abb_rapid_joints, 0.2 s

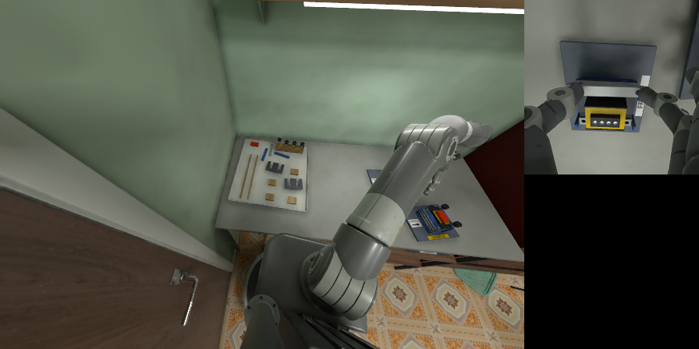R joints 21 65 -36 57 13 80 91, 630 -443 101, 0 0 -100, -98 -21 0, 67, tips 0 -46 176, 30 95 177, 0 44 178, -30 95 176. Torso joints 830. Base. Camera 7 173 835, 52 13 -85, 24 -97 0
MoveAbsJ [21.3,65.2,-36.5,57.1,13.2,79.9,91.3], vmax, fine, tool0;
g_MoveTo 66.8;
Set_thumb [0.0,-46.5,175.9];
Set_index [30.3,94.9,176.5];
Set_middle [0.0,43.6,178.2];
Set_ring [-30.3,94.9,176.5];
Set_torso [830.2];
Set_base [0.0,0.0,0.0];

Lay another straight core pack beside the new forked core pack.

MoveAbsJ [21.4,66.1,-36.5,56.4,13.6,79.8,92.5], vmax, fine, tool0;
g_MoveTo 52.1;
Set_thumb [0.0,-30.4,172.9];
Set_index [30.3,94.8,176.6];
Set_middle [0.0,18.7,172.2];
Set_ring [-30.3,94.8,176.6];
Set_base [0.1,0.0,0.0];
